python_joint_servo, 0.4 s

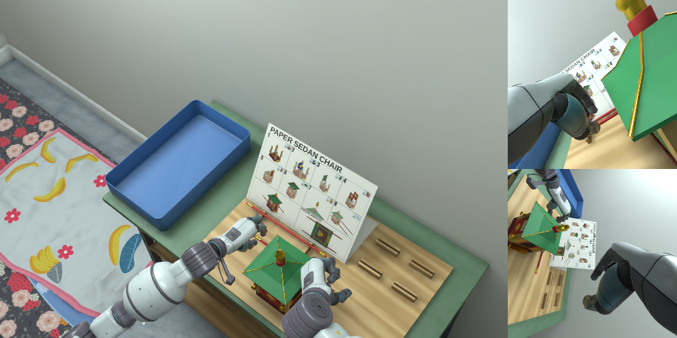R joints 111 53 -71 130 48 -75 8, 689 -131 394, 60 -34 -72, 55 83 6, 23, tips 21 27 153, 23 88 154, 8 55 93. L joints 42 31 -18 114 9 -56 27, 793 227 116, 50 -1 -87, -86 9 -50, 19, tips 21 -38 154, 30 -78 155, 6 -78 155. Torso joints 462. Base. Camera 97 -448 1761, 44 41 -80, 60 -80 -8
right.servo_j([1.938, 0.921, -1.245, 2.273, 0.837, -1.314, 0.143])
right.gripper.move(0.023)
right.move_thumb(0.021, 0.027, 0.153)
right.move_index(0.023, 0.088, 0.154)
right.move_middle(0.008, 0.055, 0.093)
left.servo_j([0.736, 0.541, -0.317, 1.987, 0.157, -0.974, 0.470])
left.gripper.move(0.019)
left.move_thumb(0.021, -0.038, 0.154)
left.move_index(0.030, -0.078, 0.155)
left.move_middle(0.006, -0.078, 0.155)
torso.move(0.462)
base.move(0.000, 0.000, 0.000)

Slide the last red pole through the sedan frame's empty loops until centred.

right.servo_j([1.939, 0.922, -1.244, 2.274, 0.838, -1.315, 0.143])
right.move_index(0.022, 0.088, 0.154)
right.move_middle(0.008, 0.055, 0.092)
left.servo_j([0.819, 0.599, -0.307, 1.779, 0.295, -0.825, 0.416])
left.gripper.move(0.020)
left.move_middle(0.006, -0.079, 0.155)
